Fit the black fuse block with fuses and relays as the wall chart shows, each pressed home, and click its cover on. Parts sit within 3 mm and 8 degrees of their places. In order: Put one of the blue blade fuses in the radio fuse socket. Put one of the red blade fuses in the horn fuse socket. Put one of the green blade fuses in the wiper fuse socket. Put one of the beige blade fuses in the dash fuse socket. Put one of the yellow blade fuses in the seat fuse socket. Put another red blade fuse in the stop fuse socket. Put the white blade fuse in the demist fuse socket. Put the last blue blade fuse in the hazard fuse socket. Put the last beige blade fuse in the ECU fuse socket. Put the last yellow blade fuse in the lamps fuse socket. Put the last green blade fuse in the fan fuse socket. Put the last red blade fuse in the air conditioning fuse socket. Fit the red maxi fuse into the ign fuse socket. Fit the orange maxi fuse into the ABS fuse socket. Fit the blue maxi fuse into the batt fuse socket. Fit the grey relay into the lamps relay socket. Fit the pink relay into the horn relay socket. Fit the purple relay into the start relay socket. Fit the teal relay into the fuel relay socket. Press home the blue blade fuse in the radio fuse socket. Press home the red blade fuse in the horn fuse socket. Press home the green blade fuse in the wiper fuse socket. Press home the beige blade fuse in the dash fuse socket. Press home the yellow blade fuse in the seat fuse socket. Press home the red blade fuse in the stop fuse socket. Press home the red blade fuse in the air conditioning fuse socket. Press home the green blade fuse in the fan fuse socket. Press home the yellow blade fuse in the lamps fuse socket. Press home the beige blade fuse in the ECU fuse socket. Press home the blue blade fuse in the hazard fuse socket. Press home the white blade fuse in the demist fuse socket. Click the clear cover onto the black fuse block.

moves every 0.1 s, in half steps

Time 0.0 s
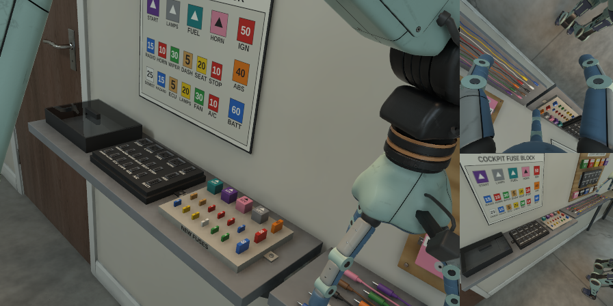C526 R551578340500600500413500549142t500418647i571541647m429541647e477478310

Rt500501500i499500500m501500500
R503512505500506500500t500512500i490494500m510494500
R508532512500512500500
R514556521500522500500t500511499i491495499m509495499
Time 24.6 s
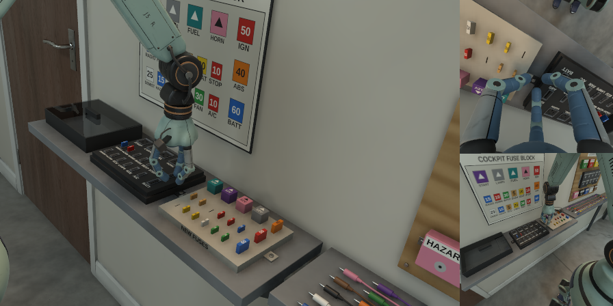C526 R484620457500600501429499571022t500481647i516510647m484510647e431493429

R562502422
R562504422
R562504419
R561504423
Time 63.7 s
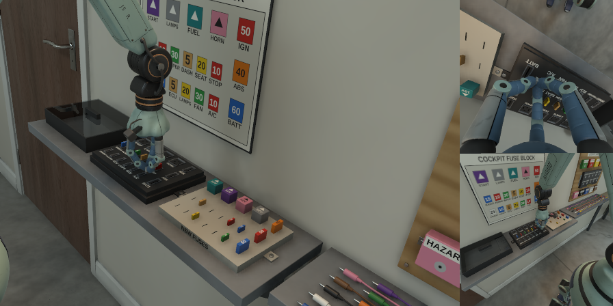C526 R463620470501600500430501571000t500491645i505505644m495506643e421490434

R430498572
R431498570
R428498571
R427500569
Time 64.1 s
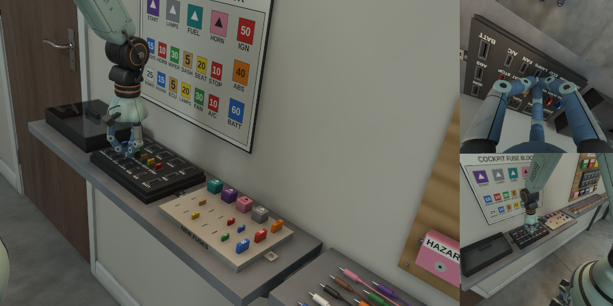C526 R448620486501600500430500571000t500491645i505505644m495506643e414491440

R432502566
R439502561
R451502548
R467504535
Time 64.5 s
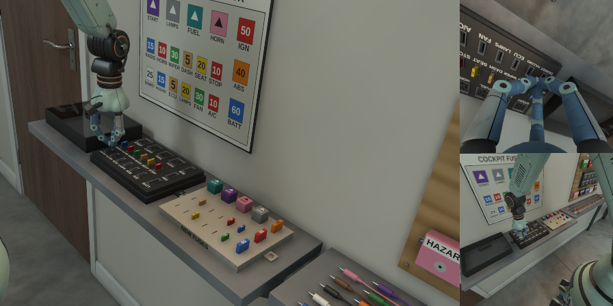C526 R434620498500600500430500571000t500491645i505505644m495506643e409492445

R483510518
R496514505
R500512500
R501510498
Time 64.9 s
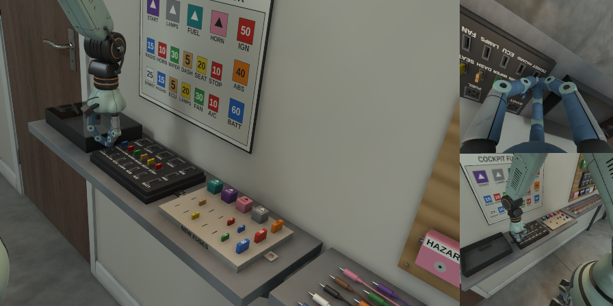C526 R432623501500600500430500571000t500491645i505505644m495506643e409494448

R500508500
R500506500
R500504500
hold
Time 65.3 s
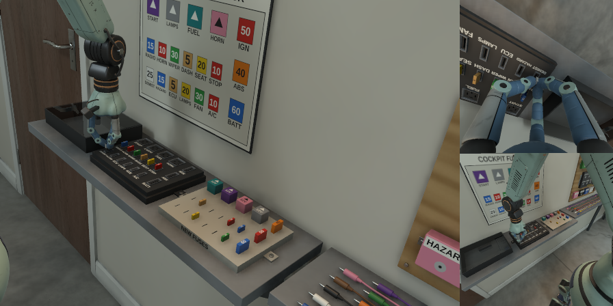C526 R432624501500600500430500571000t500491645i505505644m495506643e410495449

hold
hold
R500504500
R500508500
R500514500
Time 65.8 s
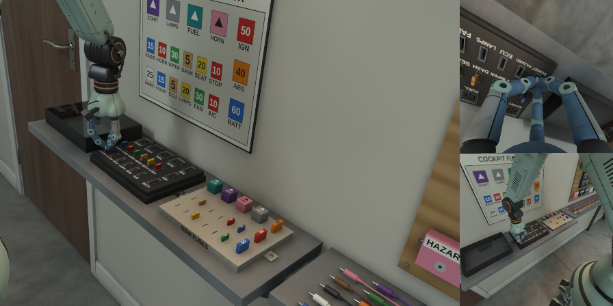C526 R432625501500600500430500571000t500491645i505505644m495505643e410495449

R500518500
R500520500
R500524500
hold
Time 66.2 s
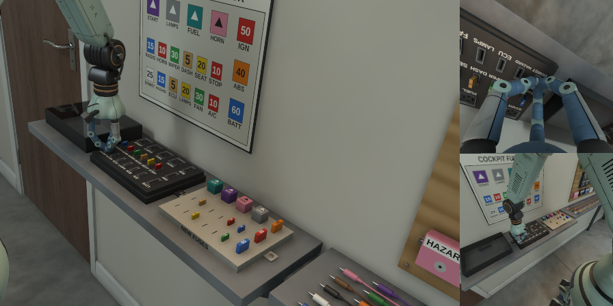C526 R432626501500600501430500571000t500491644i505506644m495506643e410496450

R500520500
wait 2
R500512500t500517489i480487484m519487485
R500504500t500499500i499500500m501500500
R500502500t500498500i501501500m499501500
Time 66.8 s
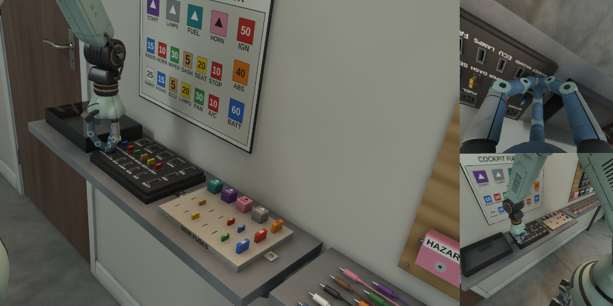C526 R432626501500600500430500571001t500490645i505506644m495506643e410496450

R500500500t500497500i503502500m497502500
Rt500495500i506503500m495502500
R500498500t500493501i507502502m494502502
Ri507502502m493501503
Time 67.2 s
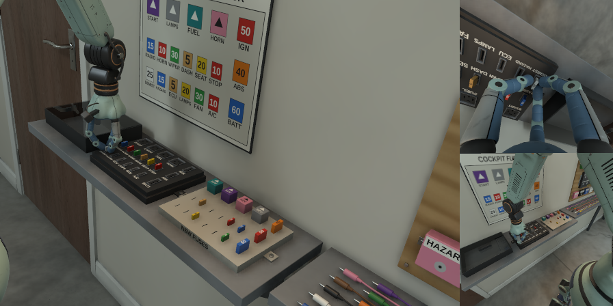C526 R432626500500600500430500571012t500484645i510509645m490508644e410496449

R500496500t500497501i505501502
R500492500i504500501m496501501
R500488503
R500482500
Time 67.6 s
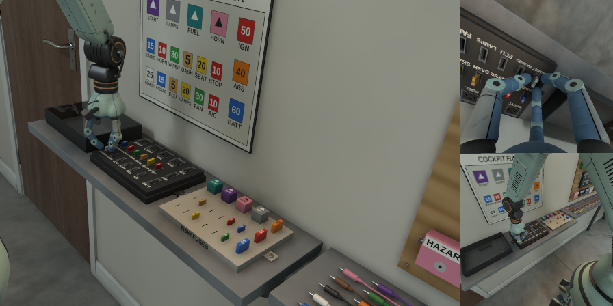C526 R432624501500600500430500571021t500481646i516509647m485509646e410495449

R500478500
R500482500
R504488498
R521494483
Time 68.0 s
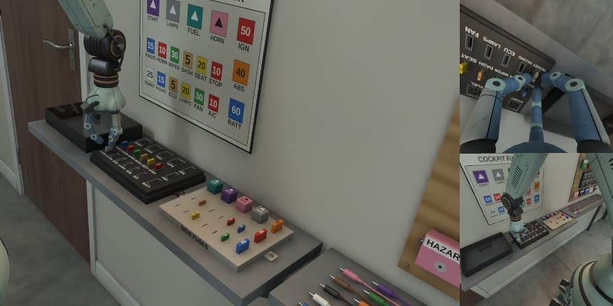C526 R432621500500600500430500571021t500481646i516509647m484510646e409493446

R539496467
R563498450
R577498439
R581498434
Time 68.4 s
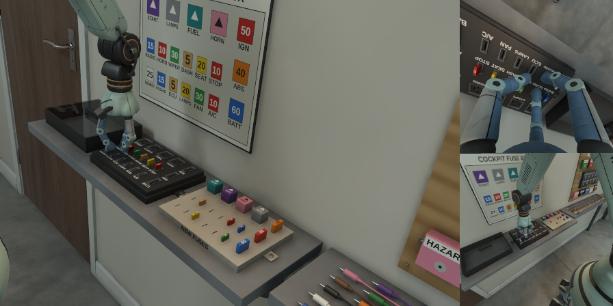C526 R445620491500600501430499571022t500481646i516509647m484510646e414492442

R582498435
R582500435
R584500434
R584500434
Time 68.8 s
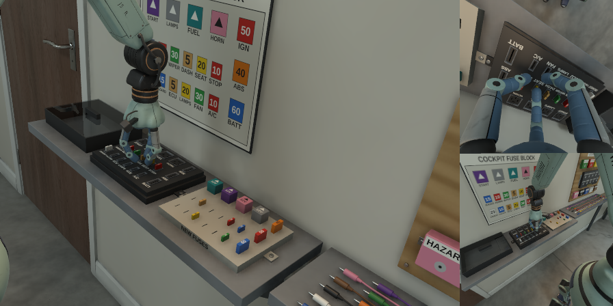C526 R463620476500600501429499571022t500481646i516509647m484510646e421492436

R584500434
R582500435
R582500435
R584500434
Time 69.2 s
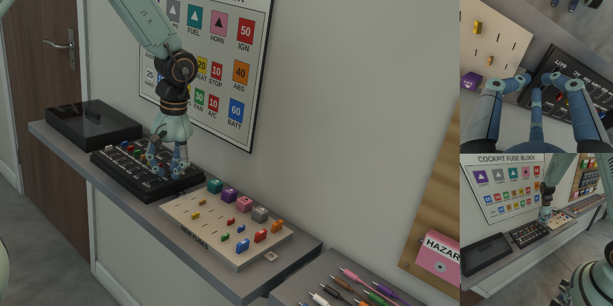C526 R481620462500600501429499571022t500481646i516509647m484510646e430494431

R582502432
R581504434
R582504435
R582504435498500499500
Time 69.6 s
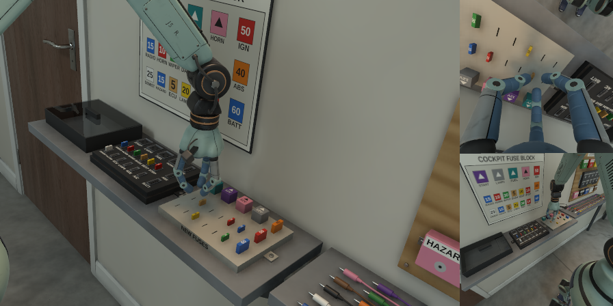C526 R499620448500600501429499571022t500481646i516509647m484510646e439498425

R584504434
R578504437
R571506444
R556506455
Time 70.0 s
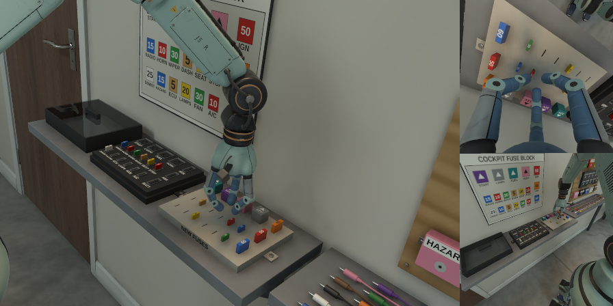C526 R516621434500600500429499571022t500481646i516509647m484510646e449504419

R539506470
R520510485
R505514497
R500514500
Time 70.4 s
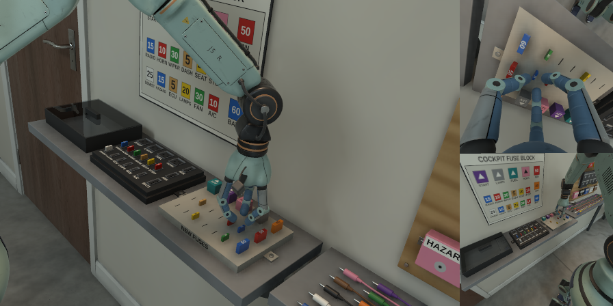C526 R521623430500600500429500571022t500481646i516509647m484510646e453508417

R499512502
hold
hold
hold
